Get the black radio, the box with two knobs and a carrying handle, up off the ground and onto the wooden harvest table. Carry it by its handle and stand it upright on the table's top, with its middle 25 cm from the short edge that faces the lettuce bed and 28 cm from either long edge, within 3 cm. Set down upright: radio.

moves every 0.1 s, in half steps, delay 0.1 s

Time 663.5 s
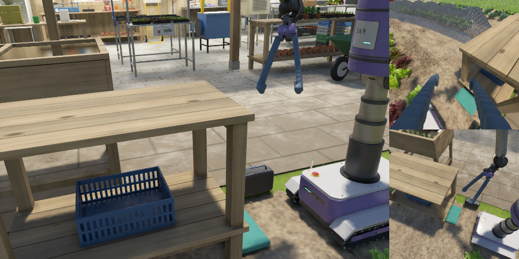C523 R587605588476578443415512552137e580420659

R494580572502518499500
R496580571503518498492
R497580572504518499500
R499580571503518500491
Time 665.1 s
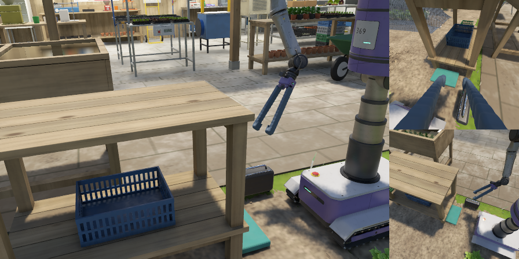C523 R587679652448578465453507588076e614496717

R507578572510520503500
R508578574510520503500
R508570567508518501500
R507556555508514501500
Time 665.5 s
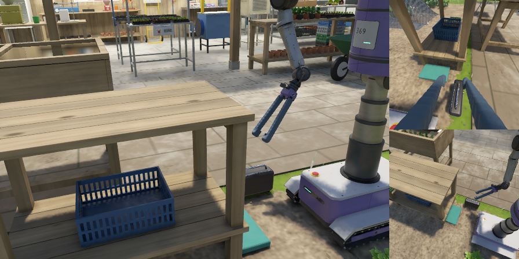C523 R588697669442578477465502594076e626512721

R505534534507510500500
R502512513504506499500
hold
hold
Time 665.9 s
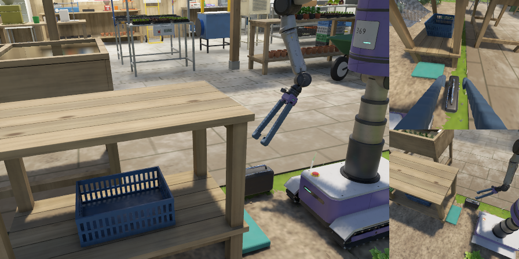C523 R589701672441579480469500595076e629516721

hold
hold
hold
R500496500
hold
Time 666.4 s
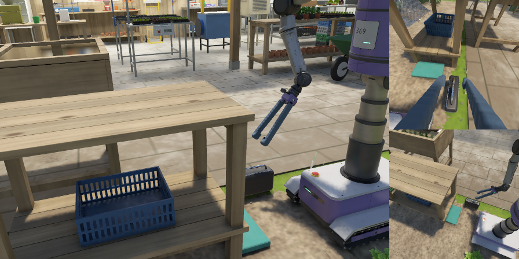C523 R589701672442579481469500595076e628516721

hold
hold
R500500500
R500510500e501514502
R502524499e501528502
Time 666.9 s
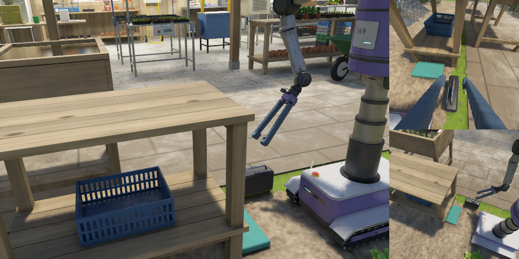C523 R589702672442579481469500595076e628517721

R502536499e501540502
R500544500e502548499
R500554500e505556496
R501544502e503548498
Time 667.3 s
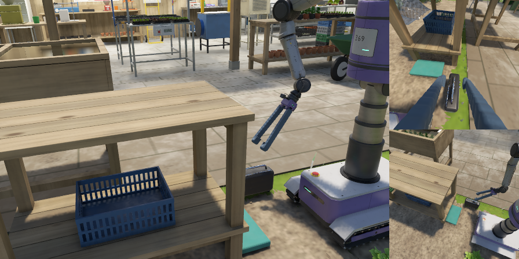C523 R589712672442579480469500595076e629527720

R501536502e500540500
R500536500e497540500
R500542500e499544498
R500540500e499544498
